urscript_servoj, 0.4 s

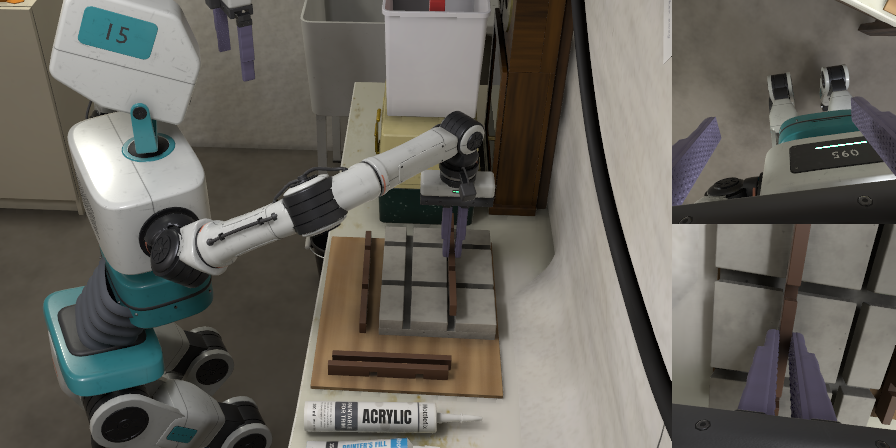R joints -43 142 40 65 -51 92 -48, 530 -373 956, -1 0 -100, -87 50 0, 11. L joints 164 16 -112 72 -23 115 -123, 291 92 1194, 0 0 -100, 0 -100 0, 128. Torso joints 194. Base. Camera -203 -1470 2055, 32 71 -62, 90 -43 -2
servoj([-0.7555, 2.4854, 0.7050, 1.1347, -0.8974, 1.6065, -0.8416]) # right
rq_move(233) # right
servoj([2.8635, 0.2803, -1.9560, 1.2493, -0.4030, 2.0105, -2.1458]) # left
rq_move(0) # left
set_torso([0.194])
set_base([0.000, 0.000, 0.0000])

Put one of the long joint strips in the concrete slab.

servoj([-0.7792, 2.4693, 0.7483, 1.1390, -0.9313, 1.6155, -0.8258]) # right
rq_move(255) # right
servoj([2.8632, 0.2811, -1.9560, 1.2512, -0.4026, 2.0094, -2.1452]) # left
set_base([0.000, 0.000, -0.0002])
